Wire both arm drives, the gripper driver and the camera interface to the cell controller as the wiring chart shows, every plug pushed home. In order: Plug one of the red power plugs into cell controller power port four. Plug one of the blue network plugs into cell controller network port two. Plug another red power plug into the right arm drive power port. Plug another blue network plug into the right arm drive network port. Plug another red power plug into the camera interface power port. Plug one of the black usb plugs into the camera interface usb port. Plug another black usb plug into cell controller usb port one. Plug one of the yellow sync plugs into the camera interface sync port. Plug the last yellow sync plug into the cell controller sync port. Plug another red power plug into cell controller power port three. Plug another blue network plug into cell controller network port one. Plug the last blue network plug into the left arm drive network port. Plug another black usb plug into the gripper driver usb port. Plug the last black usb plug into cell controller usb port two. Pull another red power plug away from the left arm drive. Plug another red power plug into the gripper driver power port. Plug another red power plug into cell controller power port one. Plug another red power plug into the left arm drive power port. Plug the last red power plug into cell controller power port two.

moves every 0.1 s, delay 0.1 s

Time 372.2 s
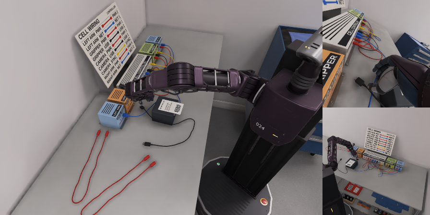C547 R475692437489599512569499573030t513518604i520561605m506560605r492534556l482533550e513611387

hold
hold
R501499500500500500500
hold
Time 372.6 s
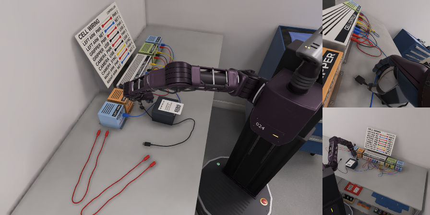C547 R475694437490599510571500571030t513518604i520561605m506560605r492534556l482533550e512612388

hold
hold
hold
R498505503498505497500
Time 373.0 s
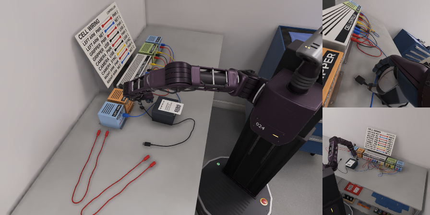C547 R475694437490599510571500571030t513518604i520561605m506560605r492534556l482533550e512612388

R494511506495511494500
R491517509493514493500e485535530
R491518509492514494500e487538531
R494518506494510496500e491532528
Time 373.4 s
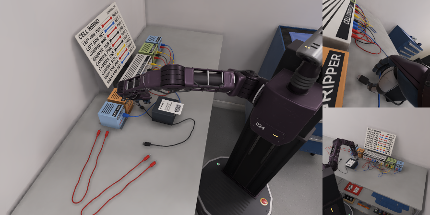C547 R472700440500600503581498558030t513518604i520561605m506560605r492534556l482533550e507624398

R498516503496506498500e495518529
R500513501e498510519
R501510500e499508508
hold
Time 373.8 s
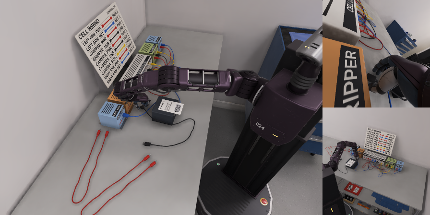C547 R471706441502600500584498554030t513518604i520561605m506560605r492534556l482533550e505629405

hold
R501499500500500500500
hold
hold
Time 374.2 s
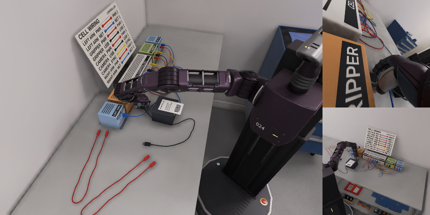C547 R471706441502600500584498554030t513518604i520561605m506561605r492534556l482533550e505630405

hold
R501501499t500505500i500496500m500495500
R501502499
Rt500505500i500496500m500495500
Rt500504500i500496500m500495500
